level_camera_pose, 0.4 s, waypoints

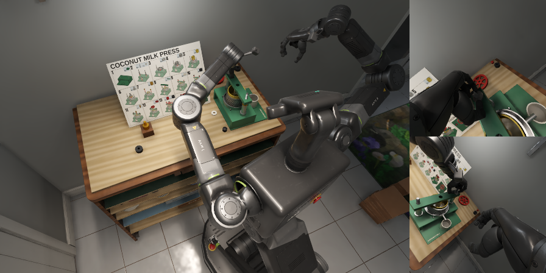R 358 656 834, 0 100 0, -70 0 71, 43, tips 15 18 125, 23 76 126, 6 76 126, -10 41 66, -21 39 60. L 125 791 880, 13 99 4, 22 1 -98, 13, tips 17 -28 107, 17 -65 109, 6 -45 63, -10 -43 56, -22 -41 51. Base. Camera 977, 1 83 55, 100 -1 0
R589664458500600500430500571043t500500500i500500500m500500500r500500500l500500500 L531698470513599504522501402013t500500500i500500500m500500500r500500500l500500500 B500500500

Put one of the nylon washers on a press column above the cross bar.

Rm500499500l501500500 L531697470513599504522501402022t500508501i499492499m500501504r500502504l500500502
